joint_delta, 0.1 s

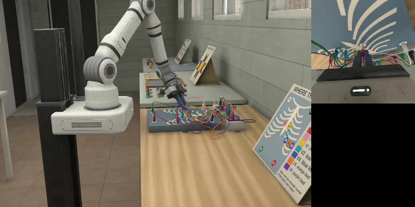R joints -56 42 120 -64 43 152, 422 284 873, 48 -38 -79, 62 79 0, 11. Torso joints 542. Base. Camera 410 -1461 1312, -8 97 -23, 100 7 -3

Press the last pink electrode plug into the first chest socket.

R500513496490495513489
